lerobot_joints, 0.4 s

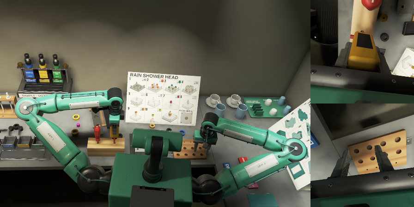R joints 137 63 -112 140 -62 88 -107, 342 -251 116, 1 0 -100, 0 100 0, 50. L joints 130 52 -95 130 126 -95 -6, 365 197 187, 0 1 -100, 99 10 0, 42. Torso joints 477. Base. Camera -611 53 1306, 73 -3 -69, 5 -99 9
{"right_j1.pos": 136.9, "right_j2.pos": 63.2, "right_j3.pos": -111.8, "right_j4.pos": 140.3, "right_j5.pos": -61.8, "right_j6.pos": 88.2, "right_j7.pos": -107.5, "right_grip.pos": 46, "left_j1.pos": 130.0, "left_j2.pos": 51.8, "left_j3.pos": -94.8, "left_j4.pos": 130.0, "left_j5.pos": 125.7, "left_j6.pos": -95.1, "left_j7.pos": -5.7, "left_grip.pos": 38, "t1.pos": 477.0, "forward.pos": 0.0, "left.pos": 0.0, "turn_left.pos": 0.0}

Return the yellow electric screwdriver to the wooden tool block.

{"right_j1.pos": 137.1, "right_j2.pos": 63.2, "right_j3.pos": -111.7, "right_j4.pos": 140.2, "right_j5.pos": -61.6, "right_j6.pos": 88.3, "right_j7.pos": -107.5, "right_grip.pos": 46, "left_j1.pos": 129.1, "left_j2.pos": 52.1, "left_j3.pos": -95.9, "left_j4.pos": 131.4, "left_j5.pos": 124.1, "left_j6.pos": -93.7, "left_j7.pos": -5.3, "left_grip.pos": 29, "t1.pos": 475.4, "forward.pos": 0.0, "left.pos": 0.0, "turn_left.pos": 0.0}
